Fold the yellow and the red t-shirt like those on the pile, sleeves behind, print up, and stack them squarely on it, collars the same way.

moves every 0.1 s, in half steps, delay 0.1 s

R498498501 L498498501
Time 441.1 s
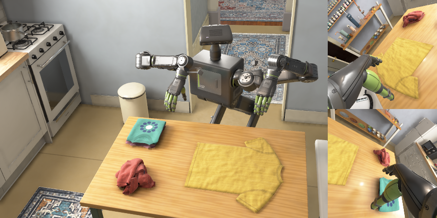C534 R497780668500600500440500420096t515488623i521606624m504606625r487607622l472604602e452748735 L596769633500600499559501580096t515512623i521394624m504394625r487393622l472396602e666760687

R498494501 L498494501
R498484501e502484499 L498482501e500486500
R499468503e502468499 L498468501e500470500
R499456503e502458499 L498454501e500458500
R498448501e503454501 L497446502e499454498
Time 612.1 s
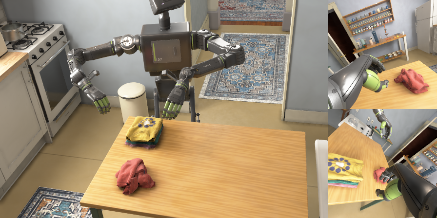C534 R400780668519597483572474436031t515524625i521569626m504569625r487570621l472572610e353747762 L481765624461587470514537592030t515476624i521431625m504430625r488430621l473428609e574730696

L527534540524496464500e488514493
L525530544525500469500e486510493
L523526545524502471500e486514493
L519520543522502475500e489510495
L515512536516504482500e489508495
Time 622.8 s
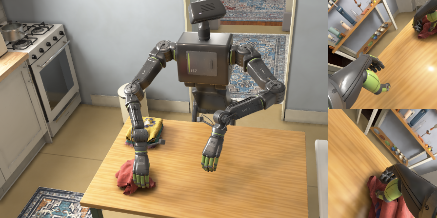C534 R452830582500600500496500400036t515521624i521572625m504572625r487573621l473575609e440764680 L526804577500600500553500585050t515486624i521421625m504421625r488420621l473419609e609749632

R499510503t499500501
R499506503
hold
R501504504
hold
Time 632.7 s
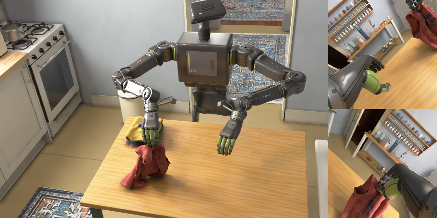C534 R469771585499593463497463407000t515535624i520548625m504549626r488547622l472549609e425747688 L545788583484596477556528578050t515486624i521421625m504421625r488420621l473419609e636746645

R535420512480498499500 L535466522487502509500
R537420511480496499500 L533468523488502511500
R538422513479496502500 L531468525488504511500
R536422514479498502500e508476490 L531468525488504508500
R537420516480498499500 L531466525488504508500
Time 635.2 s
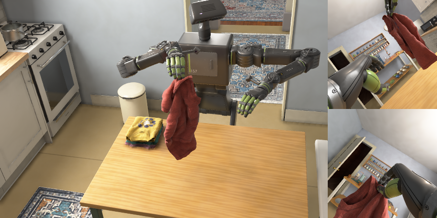C534 R503697595504553415503415447000t515535624i520548625m504549626r488547622l472549609e436726679 L568755602453571448547571553050t515486624i521421625m504420625r488420621l473419609e664737684

hold
hold
hold
hold
hold
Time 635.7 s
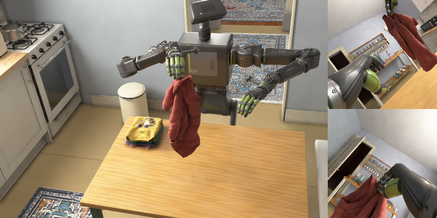C534 R503697596504553415503415447000t515535624i520548625m504549626r488547622l472549609e436726679 L568755602453571448547571553050t515486624i521421625m504420625r488420621l473419609e664737684

hold
hold
hold
hold
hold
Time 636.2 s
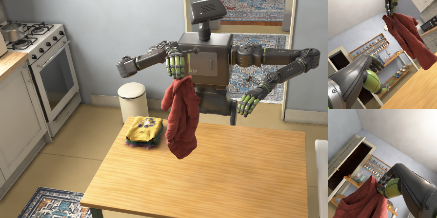C534 R503697596504553415503415447000t515535624i520548625m504549626r488547622l472549609e436726679 L568755602453571448547571553050t515486624i521421625m504420625r488420621l473419609e664737684

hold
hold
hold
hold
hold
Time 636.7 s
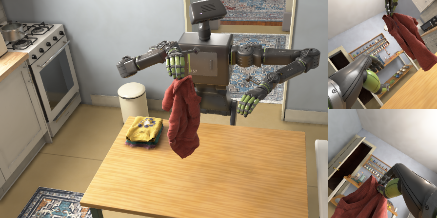C534 R503697596504553415503415447000t515535624i520548625m504549626r488547622l472549609e436726679 L568755602453571448547571553050t515486624i521421625m504420625r488420621l473419609e664737684

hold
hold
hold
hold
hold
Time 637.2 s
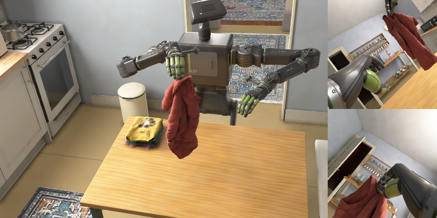C534 R503697596504553415503415447000t515535624i520548625m504549626r488547622l472549609e436726679 L568755602453571448547571553050t515486624i521421625m504420625r488420621l473419609e664737684

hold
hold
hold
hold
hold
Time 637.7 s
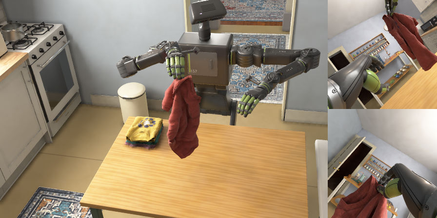C534 R503697596504553415503415447000t515535624i520548625m504549626r488547622l472549609e436726679 L568755602453571448547571553050t515486624i521421625m504420625r488420621l473419609e664737684

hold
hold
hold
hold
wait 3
L498496497504502502500t500503500i500497500m500498500r500498500l500497500
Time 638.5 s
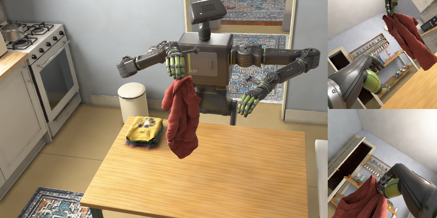C534 R503697596504553415503415447000t515535624i520548625m504549626r488547622l472549609e436726679 L568755602453571448547571553050t515486624i521421625m504420625r488420621l473419609e664737684

L495494489510504508500
L492492481517504510500m500498500r500498500
L490490478522504514500
L488488479523506516500
L486486480525506515500
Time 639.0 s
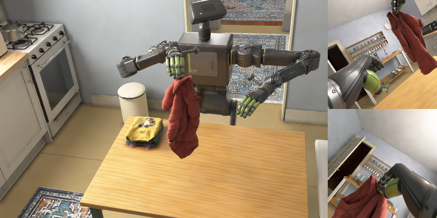C534 R503697596504553415503415447000t515535624i520548625m504549626r488547622l472549609e436726679 L566754598446573458544567560055t515488624i521418625m504418625r488418621l473416609e663738680

L485486481525506515500
L483488482523506516500e487502467
L482488484523506516500e485500467
L479488483525506515500
L477490484525508515500
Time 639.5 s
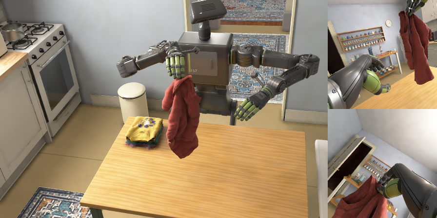C534 R503697596504553415503415447000t515535624i520548625m504549626r488547622l472549609e436726679 L562751592433571478538558572055t515488624i521418625m504418625r488418621l473416609e659739672

L477488487523506516500
L476490490523506516500
L476488490525506515500
L476488490525506515500
L474490491523506516500
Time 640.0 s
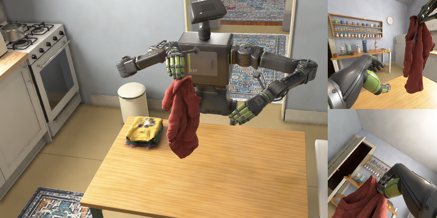C534 R503697596504553415503415447000t515535624i520548625m504549626r488547622l472549609e436726679 L555748589423564499536545582055t515488624i521418625m504418625r488418621l473416609e654742663

L473490492523506516500
L471490493525506515500
L469490494525502515500
L463490496525500515500
L458490499523498516500
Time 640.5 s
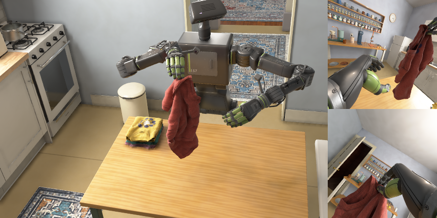C534 R503697596504553415503415447000t515535624i520548625m504549626r488547622l472549609e436726679 L547746587415549517535530589055t515488624i521418625m504418625r488418621l473416609e648745655

L452490504523498516500
L444490507525498515500e476494475
L442490508523498516500e472494473
L451492509519498514500
L465496509513498508500
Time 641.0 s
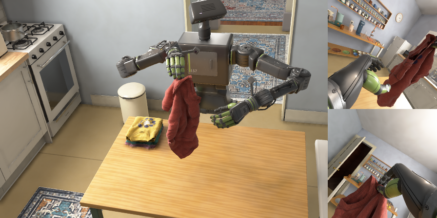C534 R503697596504553415503415447000t515535624i520548625m504549626r488547622l472549609e436726679 L533743587408531525530514594055t515488624i521418625m504418625r488418621l473416609e641744649

L483496507507498503500
L495496503
L499496503500500500500
hold
L495498503
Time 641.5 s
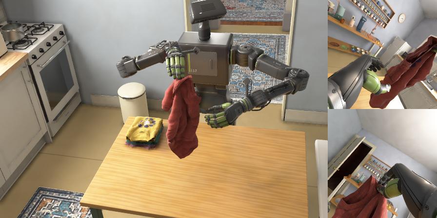C534 R503697596504553415503415447000t515535624i520548625m504549626r488547622l472549609e436726679 L529742588407526526529509595055t515488624i521418625m504418625r488418621l473416609e639744647

L486500507
L476504511
L472504512
L470504513
L470504513
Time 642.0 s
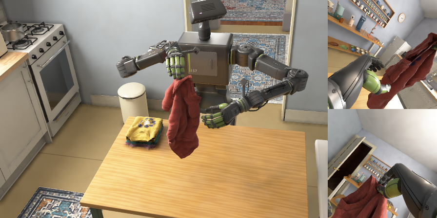C534 R503697596504553415503415447000t515535624i520548625m504549626r488547622l472549609e436726679 L525743589407526526529509595055t515488624i521418625m504418625r488418621l473416609e637743646

L472504512
L471504510
L472504512
L482502510
hold
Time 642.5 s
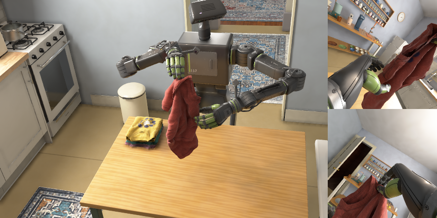C534 R503697596504553415503415447000t515535624i520548625m504549626r488547622l472549609e436726679 L517745592407526526529509595055t515488624i521418625m504418625r488418621l473416609e634740643

hold
hold
hold
Lt500494500i500505500m500505500r500505500l500504500
hold
Li500505500m500505500r500505500l500504500
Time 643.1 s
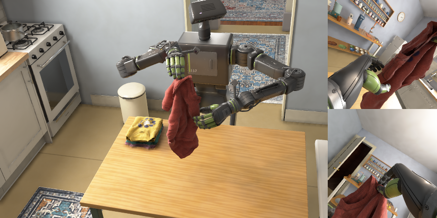C534 R503697596504553415503415447000t515535624i520548625m504549626r488547622l472549609e436726679 L516745592407526526529509595050t515486624i521420625m504421625r488420621l473418609e633740643

Lt500496500i500505500m500505500r500505500l500504500
Lt500496500i500505500m500505500r500505500l500504500
Li500505500m500505500r500505500l500504500
Lt500496500i500505500m500505500r500505500l500504500
Lt500496500i500505500m500505500r500505500l500504500
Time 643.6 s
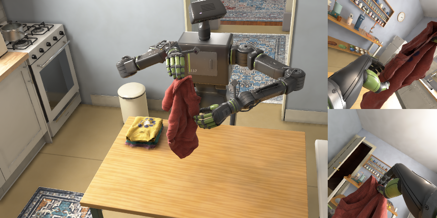C534 R503697596504553415503415447000t515535624i520548625m504549626r488547622l472549609e436726679 L516745592407526526529509595036t515480624i521428625m504428625r488428621l473424609e633740643

Lt500496500i500505500m500505500r500504500l500504500
Lt500496500i500505500m500505500r500504500l500505500
Lt500496500i500505500m500505500r500504500l500505500
Lt500496500i500505500m500505500r500504500l500505500
Lt500496500i500505500m500505500r500504500l500505500
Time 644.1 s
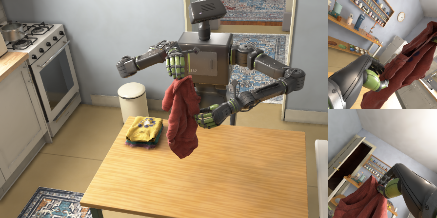C534 R503697596504553415503415447000t515535624i520548625m504549626r488547622l472549609e436726679 L516745592407526526529509595023t515474624i521436626m504436625r488435621l472431609e633740643

Lt499495500i500505500m500505500r500504500l500505500
Lt499495500i500506500m500505500r500504500l500506500
Lt500495500i500506500m500505500r500504500l500506500
Lt500495500i500506500m500505500r500505500l500506500
Lt500495500i500506500m500506500r500505500l500506500
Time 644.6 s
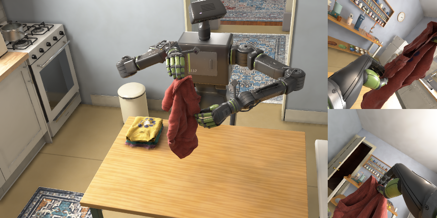C534 R503697596504553415503415447000t515535624i520548625m504549626r488547622l472549609e436726679 L516745592407526526529509595008t515467624i521444626m504444626r488441621l472440609e633740643

Lt500495500i500506499m500506500r500505500l500506500
Lt500495500i500507499m500506500r500505500l500506500
Lt500495500m500505500r500505500l501506500
Lt500493499m500504499r500505500l501505500
Lt500494499i499503499m500502499r500505500
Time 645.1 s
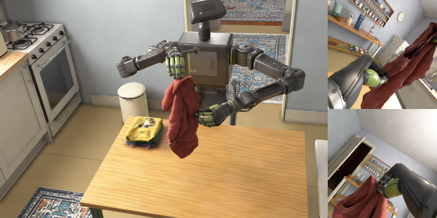C534 R503697596504553415503415447000t515535624i520548625m504549626r488547622l472549609e436726679 L516745592407526526529509595000t514464626i522450625m504451627r488449622l472450610e633740643

Lt502483495i499508497m500505497
Lt503473489i498514494m501508496
Lt504467485i498518492m501510495
hold
hold
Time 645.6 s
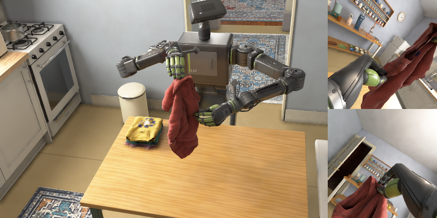C534 R503697596504553415503415447000t515535624i520548625m504549626r488547622l472549609e436726679 L516745592407526526529509595000t513462625i521450626m503452626r488453622l473451610e633740643

hold
hold
hold
hold
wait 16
L496498505
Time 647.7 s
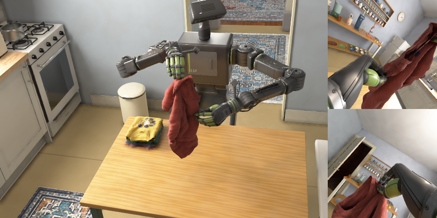C534 R503697596504553415503415447000t515535624i520548625m504549626r488547622l472549609e436726679 L516745592407526526529509595000t512462625i520450626m502452626r488453622l473451610e633740643

hold
hold
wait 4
L499496503
R496498505 L506492501495500496500
R495500506503500501500 L512488499492498491500
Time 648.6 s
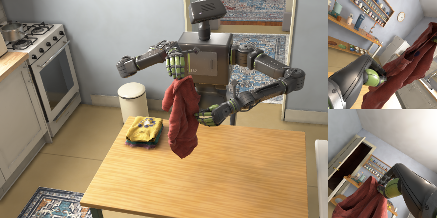C534 R503697596504553415503415447000t515535624i520548625m504549626r488547622l472549609e436726679 L516745592407526526529509595000t512462625i520450626m502452626r488453622l473451610e633740642

R491502508 L520482501484498484500e511460509
R490502510503502501500 L524476500479498480500
R488502511504502499500 L526474499478498479500
R490502510504502499500 L526474499478498479500
R490504510504502499500 L526472499476498480500
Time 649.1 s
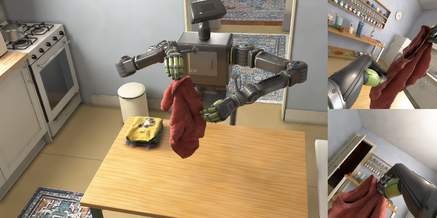C534 R501698597503555417502417445000t515535624i520548625m504549626r488547622l472549609e434726680 L522742591412543519529519594000t512462625i520450626m502452626r488453622l473451610e637731645

R490504510504502499500 L524472500478498479500
R490502510503502501500 L521472503478498479500
R490502510503502501500 L518472502478498479500
R490504510506502501500 L518472502479498480500
R490504510 L517470503478496481500
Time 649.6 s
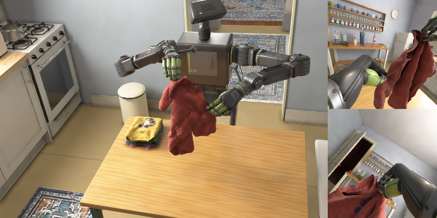C534 R498700599502558419501419442000t515535624i520548625m504549626r488547622l472549609e433725681 L530735589422562506533532589000t512462625i520450626m502452626r488453622l473451610e640725649

R491502508504502499500 L517468503476494483500
R491504508504502499500 L515470504476492483500
R491504508506502501500 L513470505477490484500
R490504510506504501500 L514470507475490485500
R491502511504504499500 L513468505475490485500e504482509
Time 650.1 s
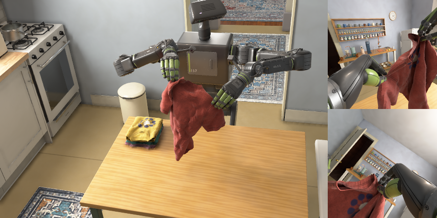C534 R496702600500563422501422437000t515535624i520548625m504549626r488547622l472549609e432725682 L535728588434574486533546583000t512462625i520450626m502452626r488453622l473451610e642720652

R492504510506502498500 L513466505475490485500e501480509
R491504508507502500500 L513466505474490484500
R491504508506504501500e496492505 L513466505475490485500
R492502510504504499500 L509464506475490485500
R492504510504502499500 L509464506477490484500
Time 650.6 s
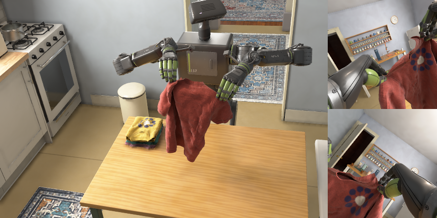C534 R494704602498567426498426433000t515535624i520548625m504549626r488547622l472549609e431723683 L541718588448576460533561572000t512462625i520450626m502452626r488453622l473451610e643715654

R491504508504502499500 L507462507477490484500
R491504508506504501500 L507464507477490484500
R494502509506502501500 L506470505479492487500
R496500508 L503478505484496491500
R496498505502502499500 L501488504492498496500
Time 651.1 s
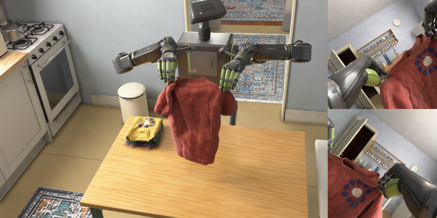C534 R492706604496570429497429430000t515536624i520548625m505547625r488547622l472549609e431723684 L543710588461572442536570562000t513461625i520450626m502452626r488453622l473451610e642713655

hold
hold
hold
hold
hold
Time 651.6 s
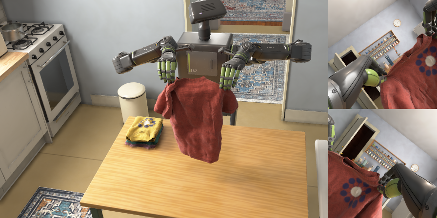C534 R492706604496571430496430429000t515536624i520548625m505547625r488547622l472549609e431723684 L543708588463570439536571560000t513461625i520450626m502452626r488453622l473451610e642712655

R498498504 L499496503
hold
hold
hold
R497506502501498494500 L498496504
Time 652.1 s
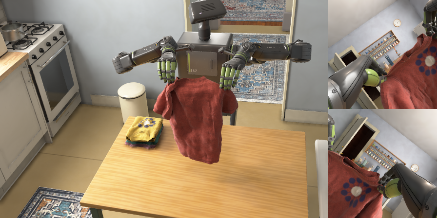C534 R492706604496571430496430429000t515536624i520548625m505547625r488547622l472549609e431723684 L544708588463570439536571560000t513461625i520450626m502452626r488453622l473451610e642712655

R495516503505496489500 L496494505
R495526503509492482500 L496490505498500501500
R497532502510490476500 L493488505497502502500
R498534501511490473500 L493488505496502501500
R500534500511490473500 L493488505496502501500
